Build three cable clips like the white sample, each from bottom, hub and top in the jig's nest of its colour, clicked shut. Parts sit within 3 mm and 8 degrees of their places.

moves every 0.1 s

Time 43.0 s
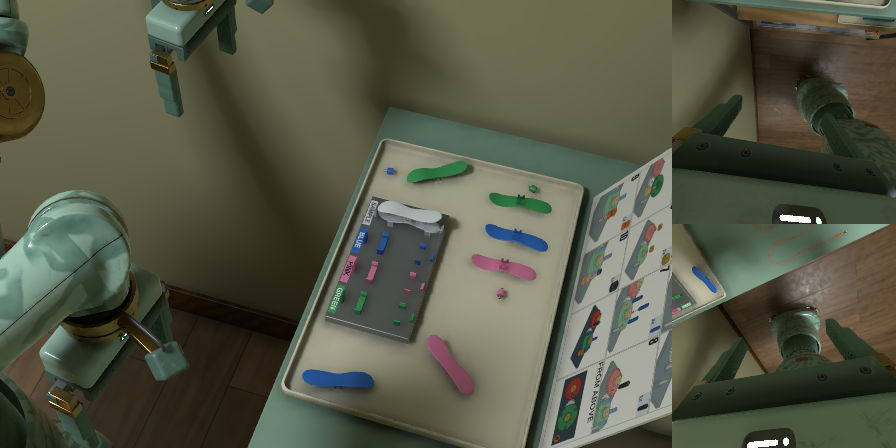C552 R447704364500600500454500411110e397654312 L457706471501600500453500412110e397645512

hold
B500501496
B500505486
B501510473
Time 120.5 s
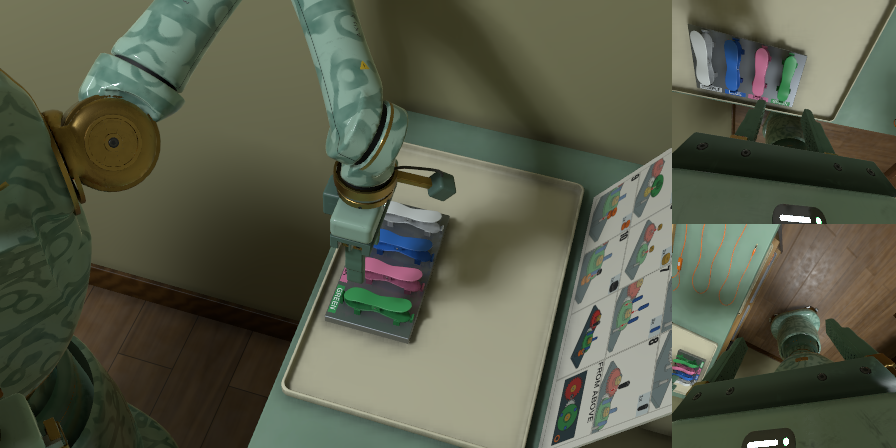C552 R424704335500600500412500453110e354654319 L506739427501600499468500405051e477661491

hold
hold
L500500501
hold
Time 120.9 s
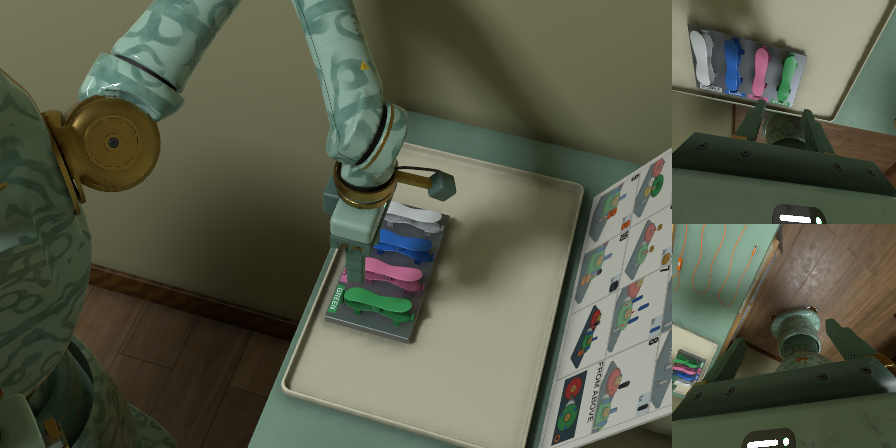C552 R424704335500600500412500453110e354654319 L506739427501600499468500405051e477661491

hold
hold
hold
hold
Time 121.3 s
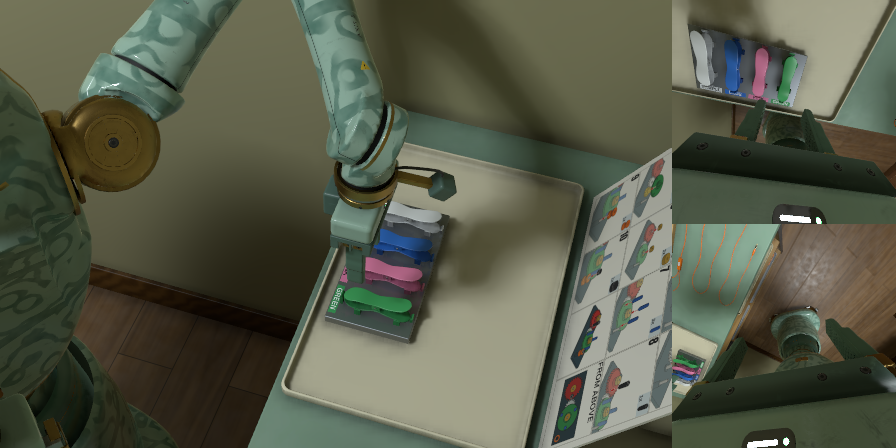C552 R424704335500600500412500453110e354654319 L506740428501600499468499405051e477661491

done
